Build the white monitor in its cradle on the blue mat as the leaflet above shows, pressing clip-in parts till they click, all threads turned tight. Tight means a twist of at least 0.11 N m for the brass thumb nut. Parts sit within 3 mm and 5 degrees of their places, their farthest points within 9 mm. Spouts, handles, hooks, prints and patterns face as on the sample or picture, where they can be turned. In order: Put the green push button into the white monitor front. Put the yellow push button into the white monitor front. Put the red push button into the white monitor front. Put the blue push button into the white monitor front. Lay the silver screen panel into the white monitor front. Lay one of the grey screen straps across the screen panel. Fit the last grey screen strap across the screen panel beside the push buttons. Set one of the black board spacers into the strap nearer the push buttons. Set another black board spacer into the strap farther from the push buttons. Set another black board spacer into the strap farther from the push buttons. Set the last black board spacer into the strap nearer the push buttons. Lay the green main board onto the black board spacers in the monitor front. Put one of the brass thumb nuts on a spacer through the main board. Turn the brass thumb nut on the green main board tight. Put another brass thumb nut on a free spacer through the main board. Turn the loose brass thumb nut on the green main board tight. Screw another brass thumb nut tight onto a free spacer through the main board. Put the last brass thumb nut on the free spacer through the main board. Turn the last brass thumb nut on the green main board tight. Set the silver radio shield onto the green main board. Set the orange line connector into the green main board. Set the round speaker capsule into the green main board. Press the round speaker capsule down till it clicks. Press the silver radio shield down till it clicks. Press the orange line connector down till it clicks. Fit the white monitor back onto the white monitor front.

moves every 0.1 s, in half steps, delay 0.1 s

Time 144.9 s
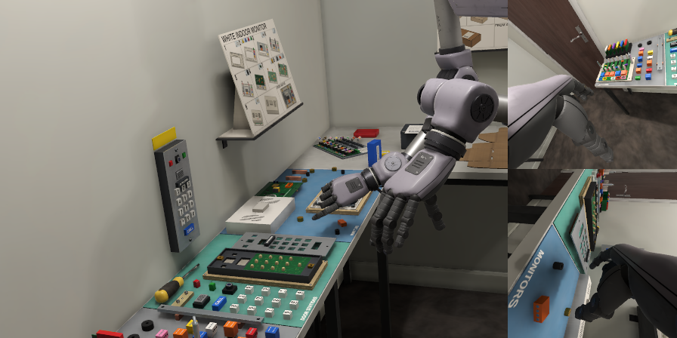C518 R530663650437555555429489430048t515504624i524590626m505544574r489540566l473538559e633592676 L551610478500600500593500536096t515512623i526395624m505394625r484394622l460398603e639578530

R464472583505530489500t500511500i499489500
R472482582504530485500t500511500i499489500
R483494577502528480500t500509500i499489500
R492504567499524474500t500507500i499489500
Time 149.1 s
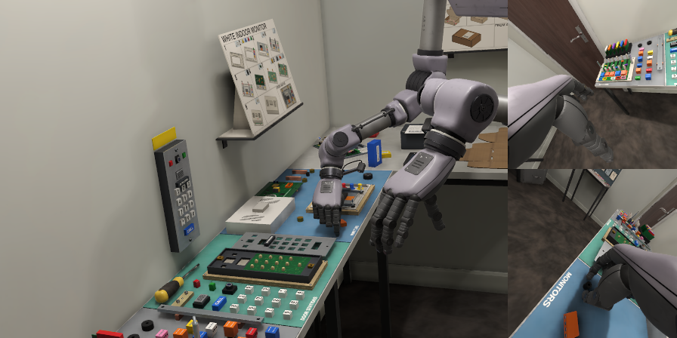C518 R538677639499600500469500405011t515529624i522565625m505544574r489540566l473538559e613593678 L551610478500600500593500536096t515512623i526395624m505394625r484394622l460398603e639578530

Ri500496500
Rt500504500i500496500
Rt500504500i500496500
Ri500496500
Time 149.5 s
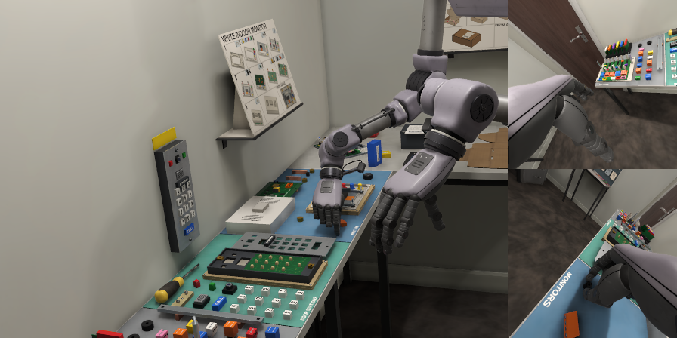C518 R538677639499600500469500405003t515534624i522560625m505544574r489540566l473538559e613593678 L551610478500600500593500536096t515512623i526395624m505394625r484394622l460398603e639578530

Rt499500500i500499500
Rt500504498i499495498m500500499r500500499l500500499
Rt501506498i500494498m500500497r500500497l500500497
Rt501507498i499494498
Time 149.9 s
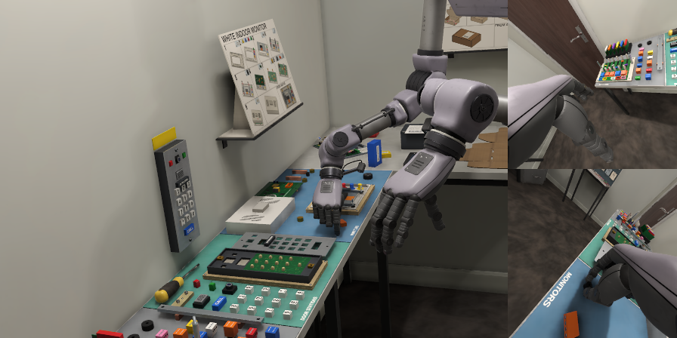C518 R538677639499600500469500405001t515535624i521558625m505544573r489540565l473538559e613593678 L551610478500600500593500536096t515512623i526395624m505394625r484394622l460398603e639578530

R500492500m500500497r500500497
R500476500500502500500m500500497r500500497l500500498
R506466515500506498500m500500497l500500498
R519462542498510498500m500500497r500501497l500500498
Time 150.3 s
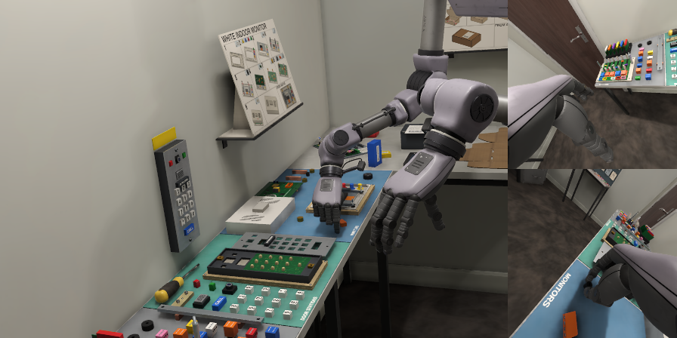C518 R538673639500600500468500405000t515536624i521558625m505544569r489540561l473538555e616593679 L551610478500600500593500536096t515512623i526395624m505394625r484394622l460398603e639578530

R531468571498516500500
R539474588498520500500m500500497l500501499
R541476594496522500500
R542476596496522500500
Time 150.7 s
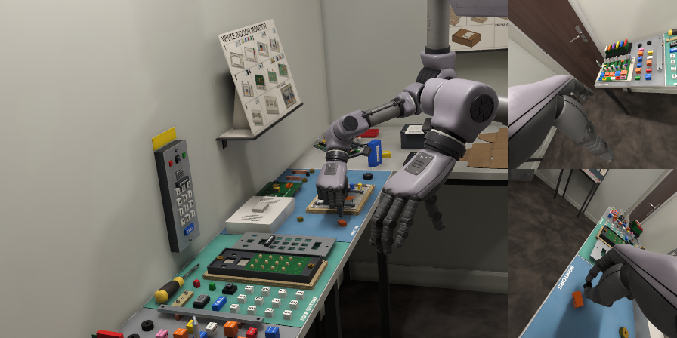C518 R544667655500600499457499410000t515536624i521558625m505544566r488541559l473538554e628591697 L551610478500600500593500536096t515512623i526395624m505394625r484394622l460398603e639578530

R541476594496522500500
R537478588498520500500
R531488575498516500500
R525504555498512500500
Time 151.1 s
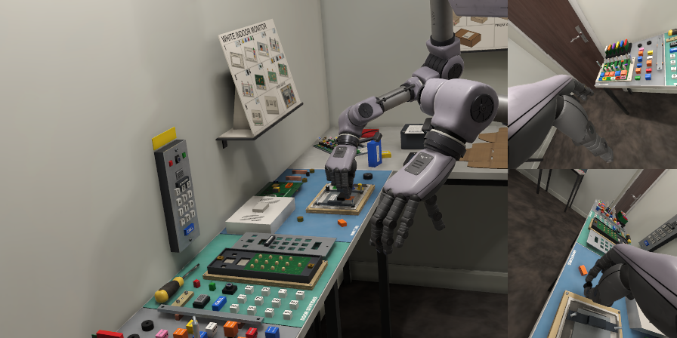C518 R552662674499600497443496418000t515536624i521558625m505544565r488541559l473539553e637582718 L551610478500600500593500536096t515512623i526395624m505394625r484394622l460398603e639578530

R514518531498508500500
R505528511500506500500
R500524502
R500514500
